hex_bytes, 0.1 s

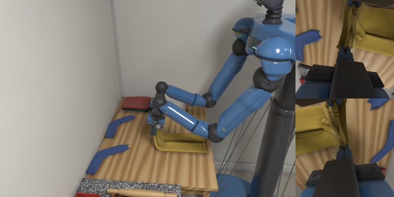R 9 819 1199, -20 98 -9, -97 -19 12, 6. L -5 820 1075, -17 98 13, 97 19 -13, 7. Base. Camera 937, -2 48 88, 100 5 0

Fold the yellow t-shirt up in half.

8127757B27BF7F57F7F308048817B483A7FC811EE2800800800
